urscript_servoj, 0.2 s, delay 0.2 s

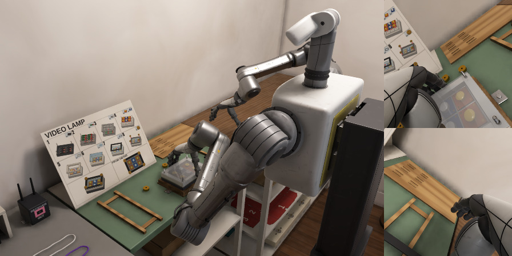R joints 61 83 -73 121 -130 55 -113, 541 -311 123, 0 0 -100, 100 0 0, 104, tips 7 -24 126, 25 127 126, 7 126 126, -11 127 122. L joints 25 13 -54 120 -3 -104 62, 509 9 53, -2 -3 -100, -100 0 2, 104, tips 8 13 131, 25 -117 132, 6 -116 133, -11 -116 130. Torso joints 797. Base. Camera -246 914 830, 56 -70 -45, -78 -63 1
servoj([1.0685, 1.4420, -1.2685, 2.1045, -2.2640, 0.9613, -1.9643]) # right
rq_move(0) # right
set_thumb([0.007, -0.024, 0.126]) # right
set_index([0.025, 0.127, 0.126]) # right
set_middle([0.007, 0.126, 0.126]) # right
set_ring([-0.011, 0.127, 0.122]) # right
servoj([0.4430, 0.2267, -0.9386, 2.0860, -0.0549, -1.8100, 1.0825]) # left
rq_move(0) # left
set_thumb([0.008, 0.013, 0.131]) # left
set_index([0.025, -0.117, 0.132]) # left
set_middle([0.006, -0.116, 0.133]) # left
set_ring([-0.011, -0.116, 0.130]) # left
set_torso([0.797])
set_base([0.000, 0.000, 0.0000])

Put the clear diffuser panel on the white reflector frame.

servoj([1.0503, 1.4001, -1.2586, 2.1681, -2.3361, 1.0337, -1.8724]) # right
set_thumb([0.007, -0.023, 0.126]) # right
set_index([0.025, 0.126, 0.127]) # right
set_middle([0.007, 0.126, 0.127]) # right
set_ring([-0.011, 0.127, 0.123]) # right
servoj([0.4431, 0.2275, -0.9381, 2.0868, -0.0552, -1.8096, 1.0824]) # left
set_thumb([0.009, 0.014, 0.131]) # left
set_index([0.025, -0.116, 0.132]) # left
set_middle([0.007, -0.117, 0.133]) # left
set_ring([-0.011, -0.117, 0.130]) # left
